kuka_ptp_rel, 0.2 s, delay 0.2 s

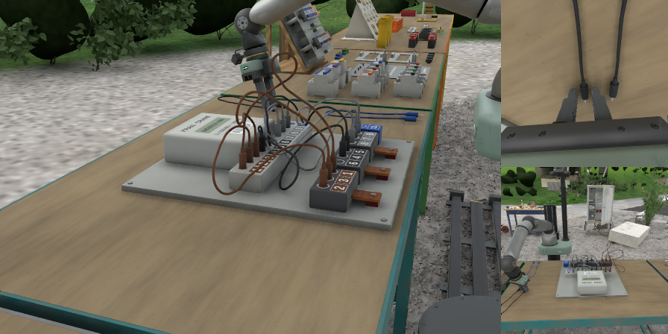R joints 9 66 6 53 0 80 16, 665 -43 822, -31 12 -94, -36 -93 0, 21. Torso joints 502. Base. Camera 195 1307 1170, 34 -87 -35, -93 -36 -1

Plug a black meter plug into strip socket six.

PTP_REL {A1 0.01, A2 0.08, A3 -0.01, A4 -0.10, A5 0.00, A6 0.03, A7 -0.02}
